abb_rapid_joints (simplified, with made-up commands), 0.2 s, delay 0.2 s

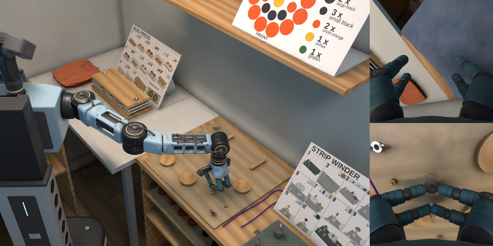R joints 95 137 -94 49 88 -87 -117, -126 -749 46, 0 0 -100, 87 50 0, 14, tips 19 -14 109, 19 16 109, -19 6 108, -19 -6 108. L joints 92 61 -79 115 -75 85 145, 431 167 159, 3 -31 -95, 1 95 -31, 77, tips 19 47 131, 19 -47 131, -19 -47 131, -19 48 131. Torso joints 609. Base. Camera -1239 -587 1257, 78 -2 -63, -2 -100 1
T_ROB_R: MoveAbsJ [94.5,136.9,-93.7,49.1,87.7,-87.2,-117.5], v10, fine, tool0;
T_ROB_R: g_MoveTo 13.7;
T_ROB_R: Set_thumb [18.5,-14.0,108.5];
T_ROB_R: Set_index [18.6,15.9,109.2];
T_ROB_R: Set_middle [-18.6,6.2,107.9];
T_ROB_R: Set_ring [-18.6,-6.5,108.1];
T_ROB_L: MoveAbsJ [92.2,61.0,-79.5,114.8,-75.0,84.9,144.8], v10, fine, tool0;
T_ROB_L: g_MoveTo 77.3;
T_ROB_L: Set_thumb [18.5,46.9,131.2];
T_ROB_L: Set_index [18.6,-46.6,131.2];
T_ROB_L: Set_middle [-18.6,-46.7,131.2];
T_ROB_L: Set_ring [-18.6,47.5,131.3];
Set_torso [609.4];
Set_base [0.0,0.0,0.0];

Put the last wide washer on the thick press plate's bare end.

T_ROB_R: MoveAbsJ [93.8,136.9,-92.9,49.1,87.9,-87.9,-117.5], v20, fine, tool0;
T_ROB_R: g_MoveTo 0.0;
T_ROB_R: Set_thumb [18.5,-11.3,107.1];
T_ROB_R: Set_index [18.6,11.4,106.9];
T_ROB_R: Set_middle [-18.6,3.9,106.3];
T_ROB_R: Set_ring [-18.6,-4.1,106.4];
T_ROB_L: g_MoveTo 77.6;
T_ROB_L: Set_thumb [18.5,47.1,131.2];
T_ROB_L: Set_index [18.6,-46.9,131.2];
T_ROB_L: Set_middle [-18.6,-47.1,131.2];
T_ROB_L: Set_ring [-18.6,47.4,131.3];
Set_base [0.2,0.0,0.0];
